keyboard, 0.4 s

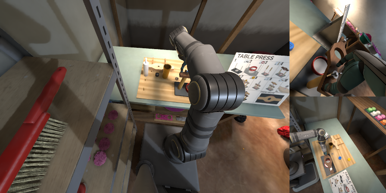R 252 415 414, 0 100 0, 95 0 -31, 33, tips 13 8 104, 13 70 105, 5 37 62. Base. Camera 1394, 0 86 51, 100 0 0

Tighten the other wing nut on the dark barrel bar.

> a1 r8 q13
